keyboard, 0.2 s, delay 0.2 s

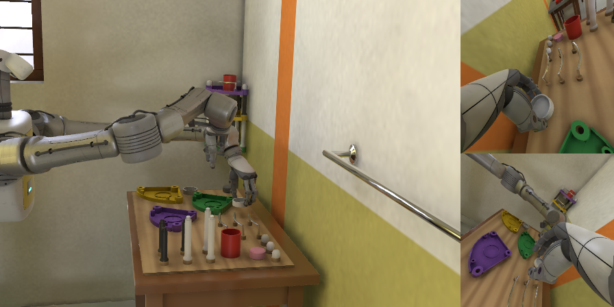R -44 421 1766, -2 99 17, -8 -17 98, 36, tips 14 25 134, 25 77 135, 7 76 135, -11 44 71. L 57 591 1922, 1 100 0, -67 0 75, 53, tips 13 -16 134, 26 -85 135, 7 -84 135, -11 -45 63. Base. Camera 663, 1 22 98, 100 -3 0

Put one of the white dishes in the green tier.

R> x1 L> a36 f2 w39 x15 thumb 0 -2 0
